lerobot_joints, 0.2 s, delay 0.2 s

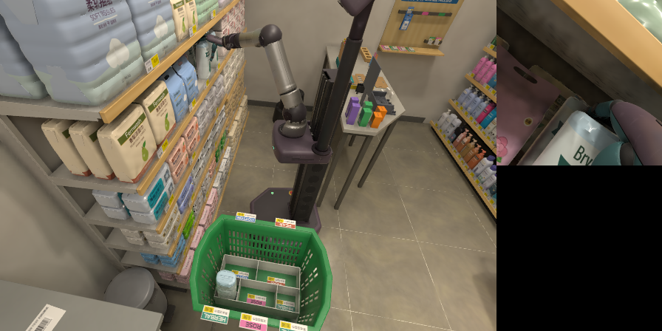R joints 45 32 -21 77 103 55 -104, 555 -462 1222, 69 -12 -72, 71 -13 70, 96, tips 15 -17 120, 21 111 122, 4 111 123, -13 111 119, -28 110 99. Torso joints 683. Base. Camera 303 1001 1702, -2 -72 -69, -100 0 2
{"j1.pos": 44.6, "j2.pos": 32.2, "j3.pos": -21.0, "j4.pos": 76.8, "j5.pos": 102.6, "j6.pos": 54.9, "j7.pos": -104.4, "grip.pos": 100, "thumb_x.pos": 14.8, "thumb_y.pos": -17.4, "thumb_z.pos": 120.3, "index_x.pos": 21.0, "index_y.pos": 110.5, "index_z.pos": 121.7, "middle_x.pos": 3.9, "middle_y.pos": 110.6, "middle_z.pos": 123.3, "ring_x.pos": -12.6, "ring_y.pos": 111.4, "ring_z.pos": 119.5, "little_x.pos": -27.8, "little_y.pos": 109.6, "little_z.pos": 98.6, "t1.pos": 683.3, "forward.pos": 0.0, "left.pos": 0.0, "turn_left.pos": 0.0}

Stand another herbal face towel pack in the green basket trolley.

{"j1.pos": 44.7, "j2.pos": 28.6, "j3.pos": -23.3, "j4.pos": 79.2, "j5.pos": 95.4, "j6.pos": 56.4, "j7.pos": -99.8, "grip.pos": 100, "thumb_x.pos": 14.7, "thumb_y.pos": -8.6, "thumb_z.pos": 124.1, "index_x.pos": 21.0, "index_y.pos": 102.0, "index_z.pos": 125.3, "middle_x.pos": 3.9, "middle_y.pos": 102.2, "middle_z.pos": 124.8, "ring_x.pos": -12.6, "ring_y.pos": 99.5, "ring_z.pos": 122.0, "little_x.pos": -27.9, "little_y.pos": 102.2, "little_z.pos": 103.2, "t1.pos": 683.2, "forward.pos": 0.1, "left.pos": 0.0, "turn_left.pos": 0.0}
